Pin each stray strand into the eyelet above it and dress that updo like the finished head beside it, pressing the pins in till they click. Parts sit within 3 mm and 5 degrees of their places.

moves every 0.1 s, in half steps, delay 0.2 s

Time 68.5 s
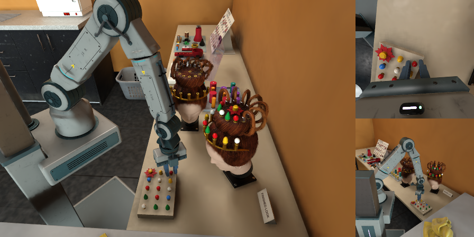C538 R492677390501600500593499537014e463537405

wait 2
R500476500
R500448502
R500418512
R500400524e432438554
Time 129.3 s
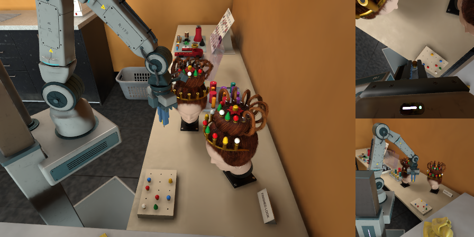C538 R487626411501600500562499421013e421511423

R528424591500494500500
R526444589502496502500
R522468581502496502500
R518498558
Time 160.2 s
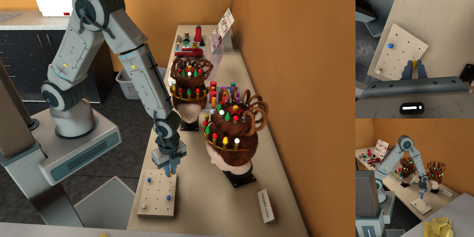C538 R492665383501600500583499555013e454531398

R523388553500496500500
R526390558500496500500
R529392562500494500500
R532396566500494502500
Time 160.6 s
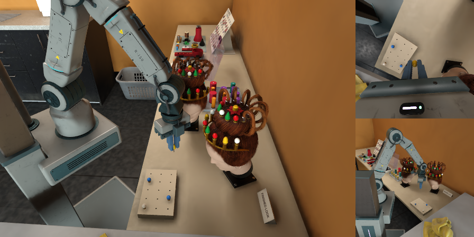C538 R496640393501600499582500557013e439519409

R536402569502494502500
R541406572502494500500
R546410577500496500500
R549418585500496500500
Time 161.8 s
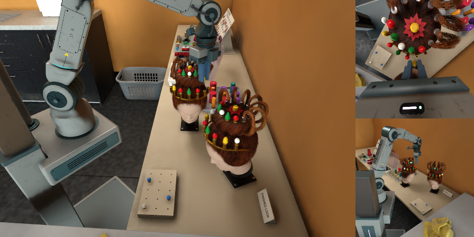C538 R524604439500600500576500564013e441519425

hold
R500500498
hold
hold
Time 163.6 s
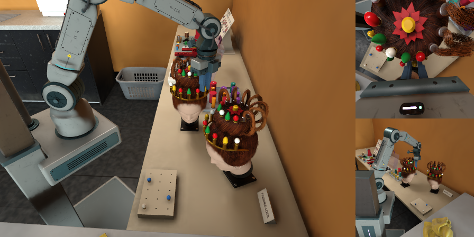C538 R525614440501600500576500564024e445521425

hold
hold
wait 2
R500478500
R498458498
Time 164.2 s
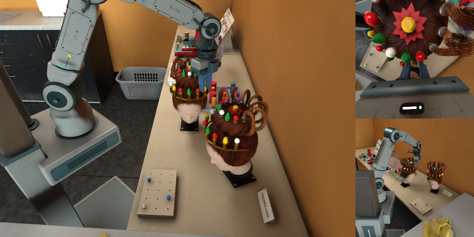C538 R525613440501600500576499564021e445521425

R494452489
R488458476
R474478446500502500500
R460498420500504500500
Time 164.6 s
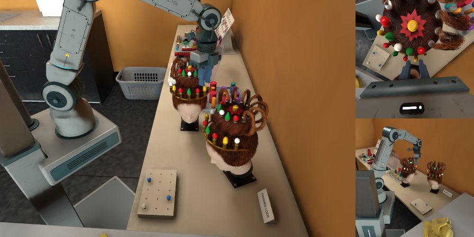C538 R524605438501600500576499564021e442519425

R449520403500506500500
R444534400500506500503
R443544402500508500500
R443550404500510500500
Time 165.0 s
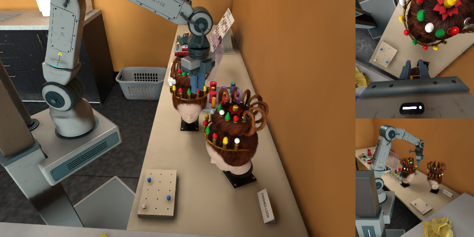C538 R515607421501600500578499562023e434516421

R444558408500512502500
R442560411498512502500
R442564413498512500500
R441566415500514500500
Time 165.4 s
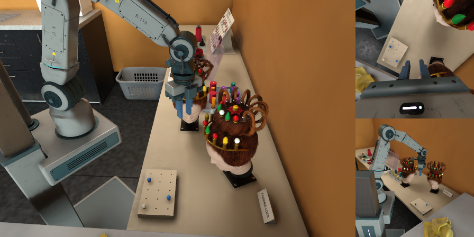C538 R503618401500600500583499556024e430514417

R443570417500514500500
R443572418498514500500
R442576423498512500500
R443578427500510500500
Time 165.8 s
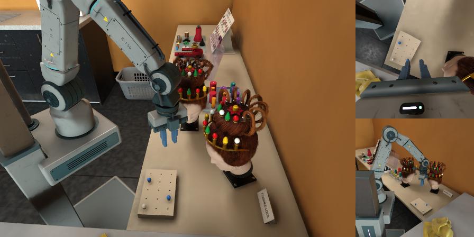C538 R491633382501600500588499547024e431515410

R443582429500508500500
R446584432500508500500
R449586438498506500500
R452586445498506500500e516544418
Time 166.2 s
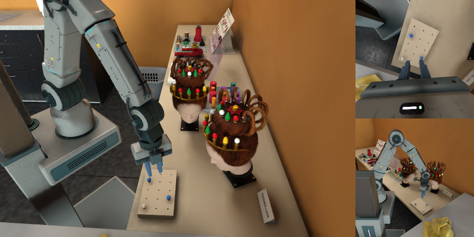C538 R478650366500600500591500541024e436520400

R465572463e507540426
R480552479e510530450
R495526493e508516478
R500508498e503506495
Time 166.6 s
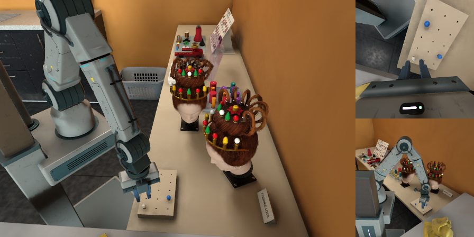C538 R470667356500600500593500537024e441529383

R500500500e500500502
Re500500502
hold
hold
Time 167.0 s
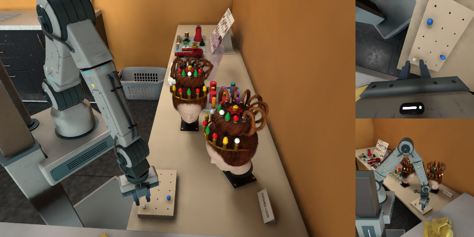C538 R470669356500600499593500538024e442531381

R500516498
R500532498500502500500
R500538498
R500534500
R500520500
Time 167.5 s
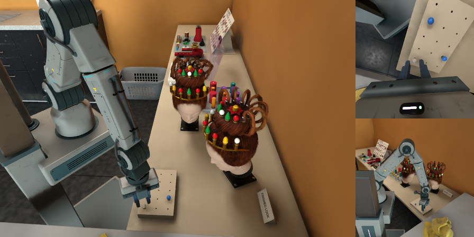C538 R470672355500600499593500537024e444534379

hold
hold
R500500500500500498476
R500500500
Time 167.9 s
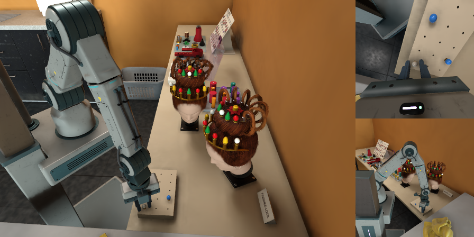C538 R470677355500600499593500537024e446537376

hold
hold
hold
hold
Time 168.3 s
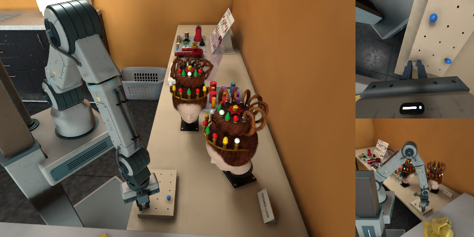C538 R470677355501600499593499537013e446537376

R500476500
R500450502
R509430515500498500500
R519420529500494502500
R535414549500490502500
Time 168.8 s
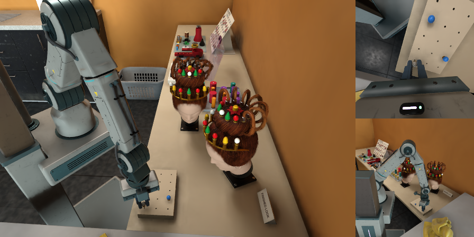C538 R470672355501600499593499537013e443533379

R548410565502488500500
R555412574502486500500
R560416577500482500500
R563420581500478500500
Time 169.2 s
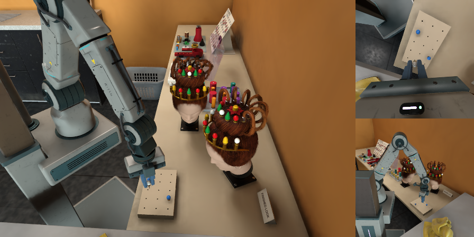C538 R476654365501600499590500543013e436522392

R563424582500474500500
R565426582502472500500
R567428582502470500500
R569430583500470500500
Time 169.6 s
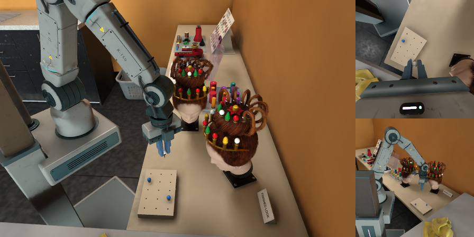C538 R491634385501600499581500559013e430516407

R570430585500470500500
R570434587500470500500
R572438587502472500500
R572442587502478500500
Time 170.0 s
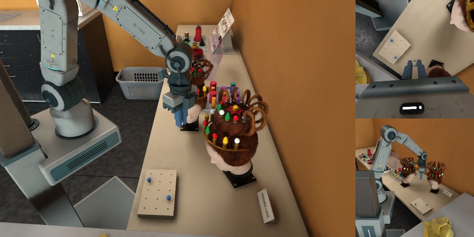C538 R504621401501600499568500573013e430515412

R572444589500480500500
R569452596500484500500
R566464598500488500500
R549488593500490500500
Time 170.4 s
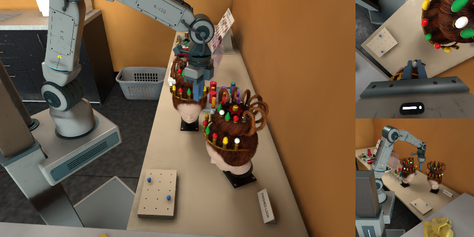C538 R519607420501600499554500584013e437517415

R526508583500492500500
R508516568
R497514553
R495510531
